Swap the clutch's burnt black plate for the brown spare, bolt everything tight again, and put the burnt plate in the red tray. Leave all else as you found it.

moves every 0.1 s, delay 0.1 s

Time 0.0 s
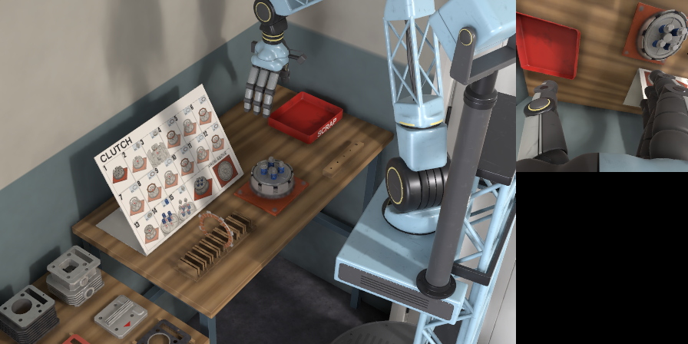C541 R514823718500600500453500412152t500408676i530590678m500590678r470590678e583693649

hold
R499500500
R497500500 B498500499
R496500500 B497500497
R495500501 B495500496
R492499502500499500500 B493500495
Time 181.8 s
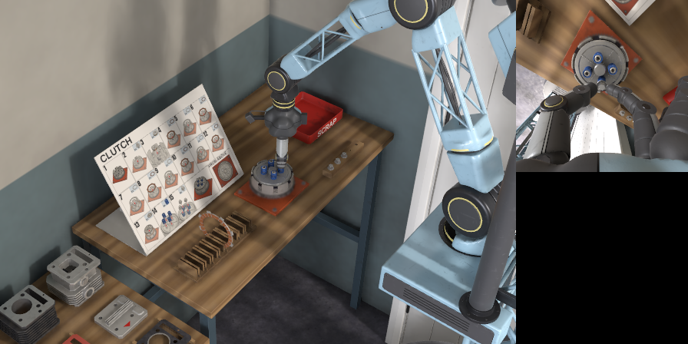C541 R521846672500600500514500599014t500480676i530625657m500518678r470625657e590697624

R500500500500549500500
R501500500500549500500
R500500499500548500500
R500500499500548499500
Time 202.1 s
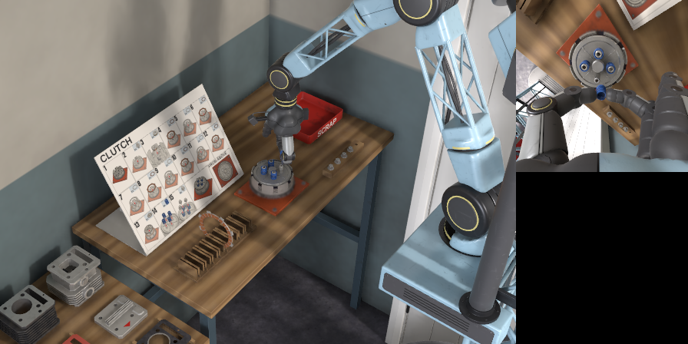C541 R523846676500600501481499598013t500480657i530607671m500516660r470599675e594698629

R527506549502475501500r500497501
R526514549502473501500
R523524542503473501500
R519532535503473502500
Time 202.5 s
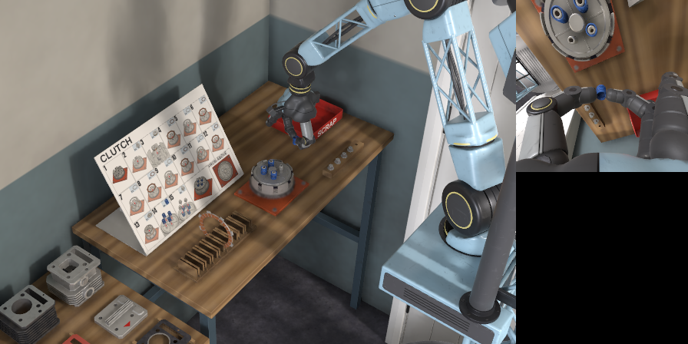C541 R533848694498600503450497587013t500480657i530607671m500516660r470596676e601700639

R516536527502477502500
R512535521502481501500
R507531513502487501500
R503527507501493501500
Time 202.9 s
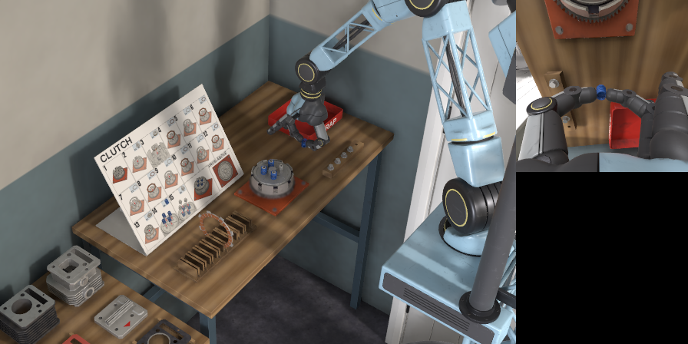C541 R540862706495600504425494566013t500480657i530607671m500516660r470595676e604708653

R502522503
R501517501
R500512499501500500500
R499508499
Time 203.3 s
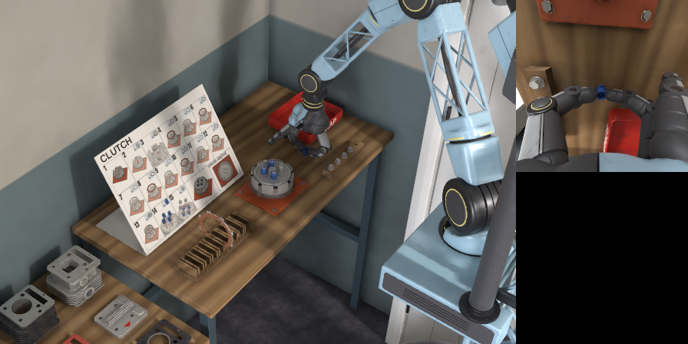C541 R541871708494600504421493561013t500480657i530607671m500516660r470595676e602713659

R500505500
R501503500
hold
hold
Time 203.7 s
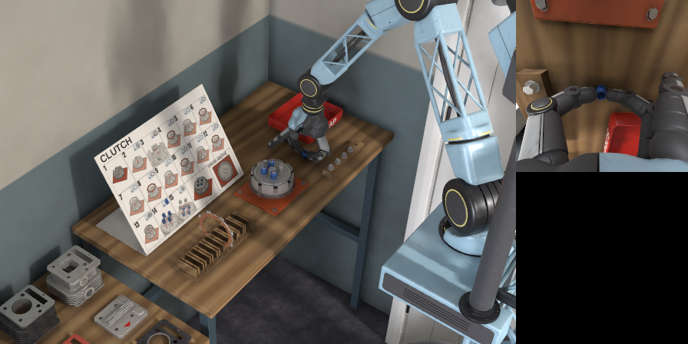C541 R541874708494600505421492560013t500480657i530607671m500516660r470595676e600714659

hold
Rt500502499m500497498
Rt500501500i500501500m500499500
Rt500499500m500501500
hold
R500498500t500498500i500501500m500501500
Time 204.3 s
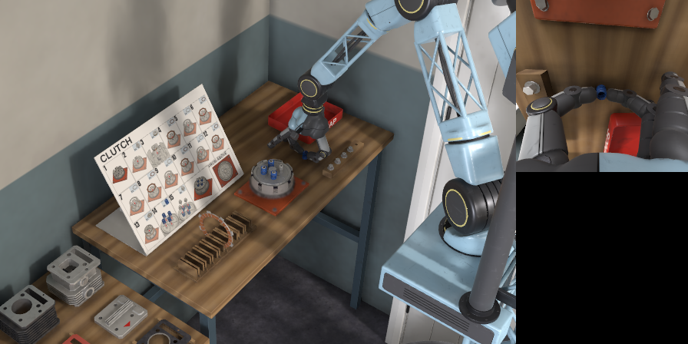C541 R541874708494600505421492560014t500479658i530607671m500517660r470595676e600714659

R500496500t500498500
R500492500t500494500i500501500m500505499r500502499
R499488499500499500500i500508494m500506500r500515492
R497481495500496500500t500496500i500510493r500520489
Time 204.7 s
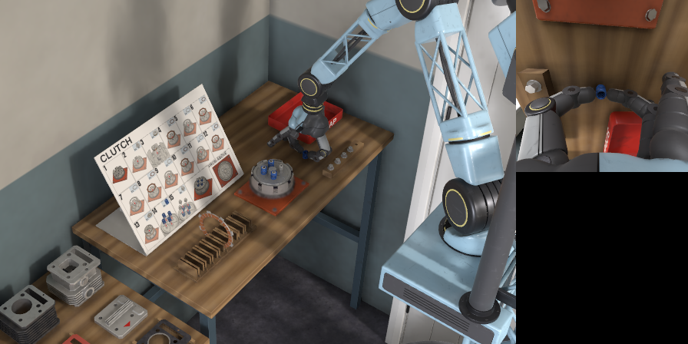C541 R541872708494600505421492560018t500477658i530608670m500518660r470595676e601713659

R494476491499493499500t500499500i500511491r500520488e512489491
R491470484499488499500i500509493m500501500r500516489
R488467480499484499500r500511491
R486465475499481498500i500505496
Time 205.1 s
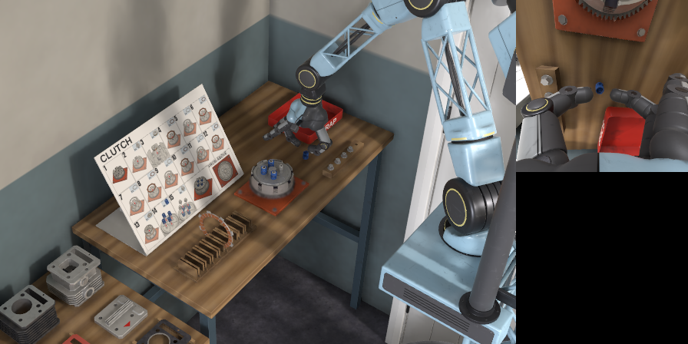C541 R539863704494600504415493553026t500473657i530615665m500523660r470617664e605709655

R483466472499480498500i500505496
R480471467499480498500i500505496r500502498
R477478460499479498500i500505496
R472488452499479497500i500505496
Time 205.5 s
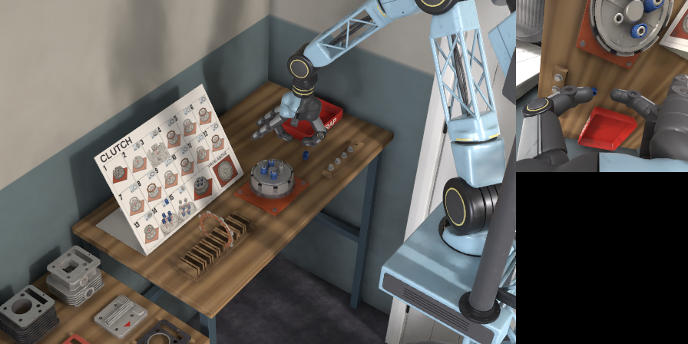C541 R532850693496600502404495527026t500474658i530620661m500523660r470624658e608703647

R469496447499480497500
R470502450499482498500e483501495
R475505457500484499500e485503499
R484507471500489499500i500502498e488504501
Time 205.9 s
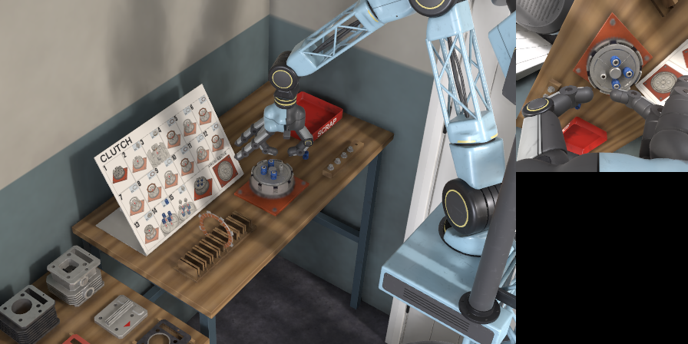C541 R520847673499600500400499499026t500474658i530623658m500523660r470624657e602701642

R490506483499493499500e492504501
R496503493499497500500e496503501
Re500501501
hold
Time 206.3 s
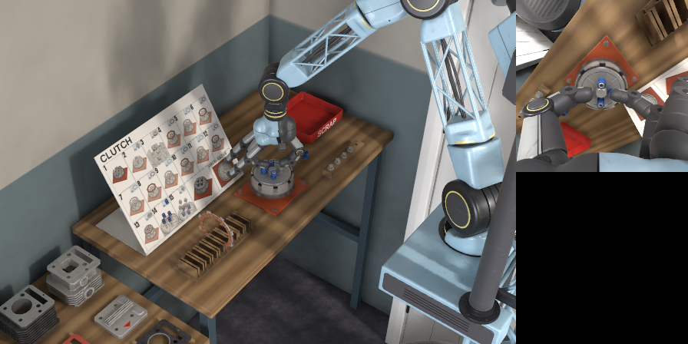C541 R515849665501600500401501487026t500474658i530623659m500523660r470624657e598703642

R500500500500500500500i500503497
hold
R500502500
R500506500
R500511500
